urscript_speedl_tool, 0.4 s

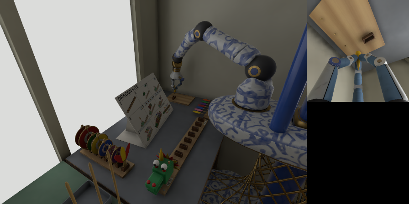R 155 505 1200, -3 99 13, -100 -4 8, 5, tips 0 -9 145, 9 5 145, -9 6 146. Base. Camera 592, -2 46 89, 100 4 0

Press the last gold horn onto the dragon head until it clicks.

speedl(in_tool([0.218, 0.011, -0.085, -0.03, 0.06, -0.67]), a=5)
rq_move(179)
set_thumb([0.000, 0.000, 0.000])
set_index([0.000, 0.000, 0.000])
set_middle([0.000, 0.000, 0.000])
set_base([0.000, 0.000, 0.000])
